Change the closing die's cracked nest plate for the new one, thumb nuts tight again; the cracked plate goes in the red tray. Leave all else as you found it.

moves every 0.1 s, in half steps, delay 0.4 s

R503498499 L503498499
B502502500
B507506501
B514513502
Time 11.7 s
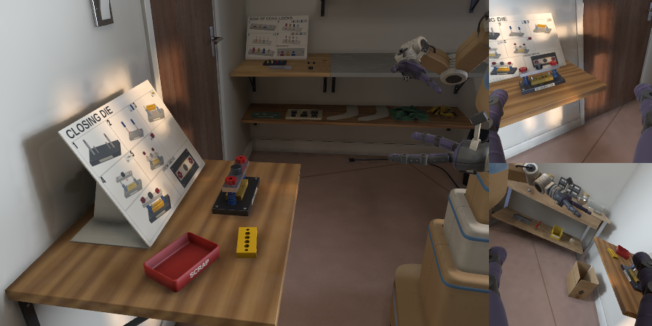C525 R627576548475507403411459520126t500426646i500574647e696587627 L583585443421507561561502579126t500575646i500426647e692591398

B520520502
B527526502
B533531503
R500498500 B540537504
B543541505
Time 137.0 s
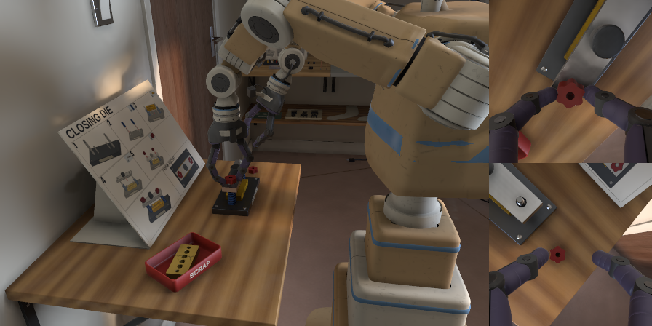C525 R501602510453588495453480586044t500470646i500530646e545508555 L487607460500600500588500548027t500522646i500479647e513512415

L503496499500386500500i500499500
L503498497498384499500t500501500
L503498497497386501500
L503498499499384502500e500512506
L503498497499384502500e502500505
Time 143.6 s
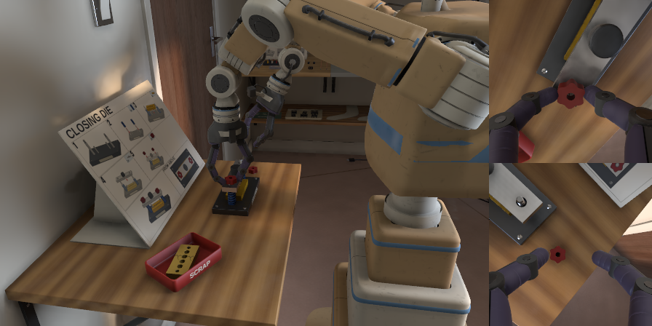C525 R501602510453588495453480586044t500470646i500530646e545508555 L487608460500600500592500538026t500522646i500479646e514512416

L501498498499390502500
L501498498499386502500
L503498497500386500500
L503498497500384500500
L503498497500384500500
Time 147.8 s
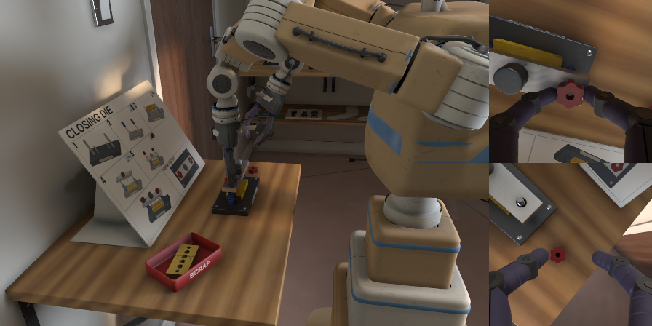C525 R501602509453588495453480586044t500470646i500530646e545508555 L487608460500600500503500400023t500520645i500480646e511517414

L502498496500618500500i500520493e500504504
L502498496500620500500e500506504
L502496496500620500500
L502498496500620500500e501502503
L503498497500618500500t500488496i500519493e498506499
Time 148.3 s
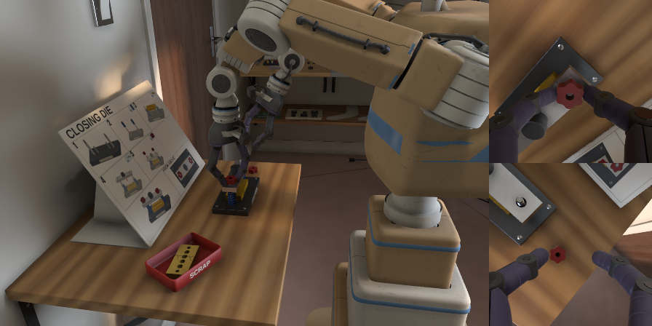C525 R501602510453588495453480586044t500470646i500530646e545508555 L487608460500600500407500463024t500520645i500480646e512514415

L503498497500620500500e497508501
L502498496500622500500t500489496i500518493e499504502
L502498496500622500500e500502500
L502498496500622500500t500489496i500516494e501502503
L502498496500622500500e500502500
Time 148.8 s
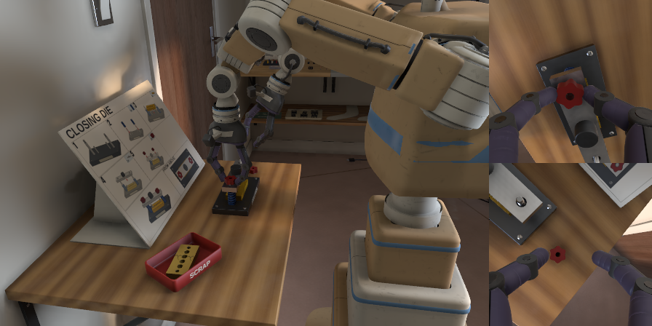C525 R501602510453588495453480586044t500470646i500530646e545508555 L487608460500600500423500564024t500520646i500480646e512515415

L502498496500620500500i500516494e499504502
L502498496501620498500t500488496i500517494e499504502
L502498496501622498500e499504502
L501498498502620501500
L501498498502614501500
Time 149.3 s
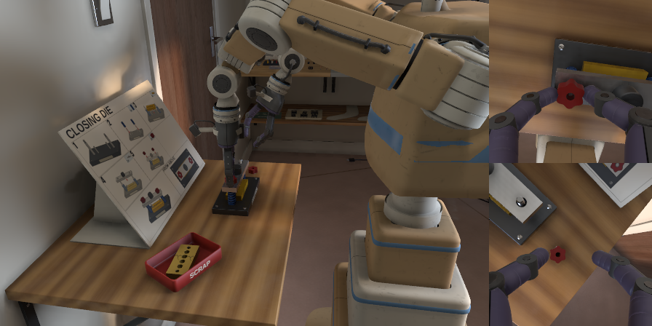C525 R501602510453588495453480586044t500470646i500530646e545508555 L487608460500600499522501598024t500521646i500480646e512514415

L502496496500572500500
L501498498500530500500
L503498499
Lt500489496i500515494
L502498496500498500500t500492497i500511496
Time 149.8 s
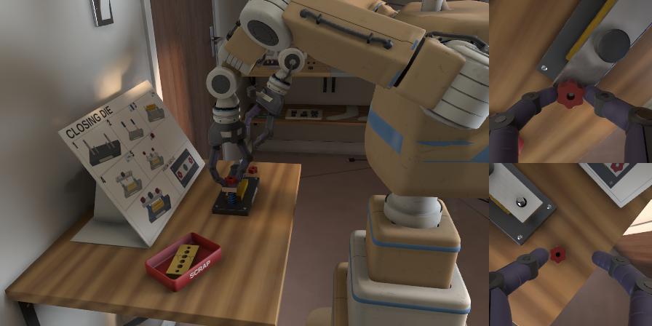C525 R501602509453588495453480586044t500470646i500530646e545508555 L487608460500600500591500541024t500521646i500480646e513513415

L501498498500496500500t500497499i500504499
R503498499501500498500 L503498499500490500500t500501500i500499500
R501502498500500494500 L503498499500472500500t500503500i500497500
R501508498500500489500 L503498497500450500500t500504500i500496500
R499518497501502481500 L502498496500422500500
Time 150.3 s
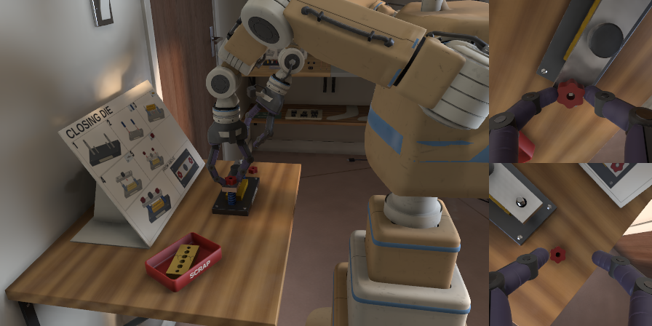C525 R501602510453588495453480586044t500470646i500530646e545508555 L487608460500600500593500536025t500521646i500480646e513512416

R500526496505502472500 L503498497500398500500
R498534495506502464500e476514464 L503498497499386502500i500498500
R497538497506502459500 L501498498499386502500
R499538497503502460500 L501496498500384500500t500501500
R499532497503502467500 L503498499500386500500
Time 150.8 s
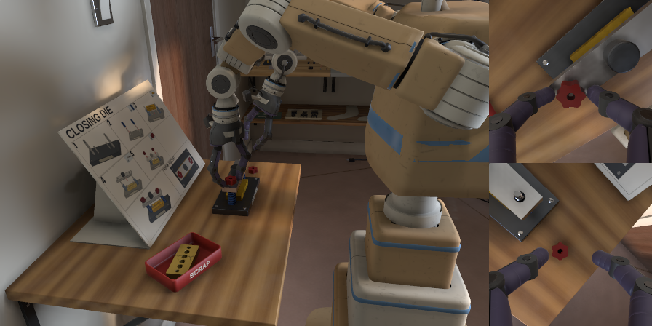C525 R501607510466594496452486587044t500470646i500530646e542510553 L487608460501600500561500579033t500525646i500476646e512515415

R501524498504502476500 L503498497500384500500
R501512498502500486500 L503498497499386502500e500506504
R501504498500500494500 L503498497497386501500
L504496500500388500500e503500508
L503498499500386500500e501500503
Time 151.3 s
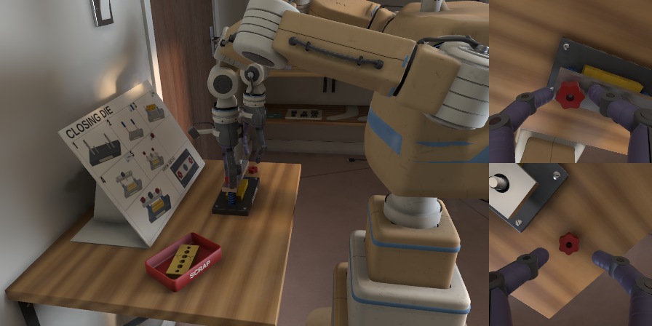C525 R501616509495600499451498587044t500470646i500530646e537515544 L487608460500600500472500596035t500526646i500475646e509520414

R503496499 L502496496500386500500e501500503
L503498497500384500500e500506504
L503498497500386500500e500506504
L503498499500384500500e502502505
L503498499500386500500e502502505
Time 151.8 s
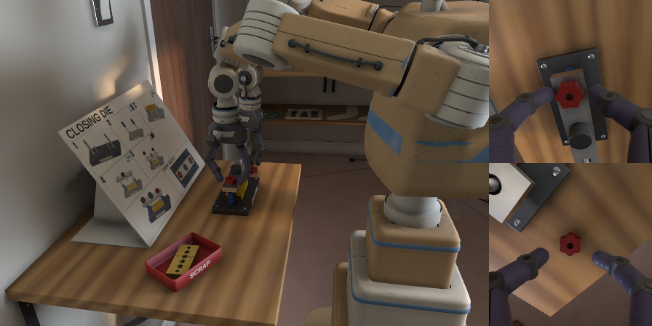C525 R500617509500600500451500587044t500470646i500530646e535517541 L487608460500600500403500525036t500526646i500475646e509521414

L503496499500386500500e502502505
L503496497500386500500e499506502
L503498497500384500500e501500503
L503498497500384500500e501500503
L503498499499384502500e501500503
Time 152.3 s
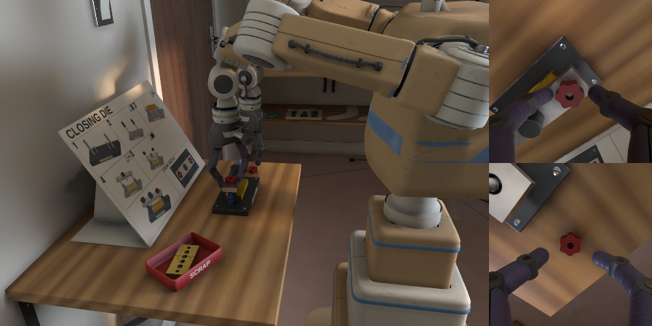C525 R500617509500600500451500587044t500470646i500530646e535517541 L487608460500600500437500423036t500526646i500475646e509521414

L503498499500386500500e500506504
L503498497500386500500e499506502
L503498497500394500500
L502498496500430500500
hold
